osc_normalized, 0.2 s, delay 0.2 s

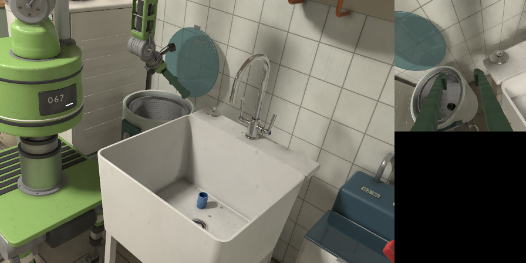R 301 509 442, -2 74 -67, 95 -19 -23, 81. Camera 1310 -669 1103, -52 70 -49, 75 65 13

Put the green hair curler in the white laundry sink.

[-0.185, 0.138, -0.184, -0.090, 0.094, 0.158, -0.16]
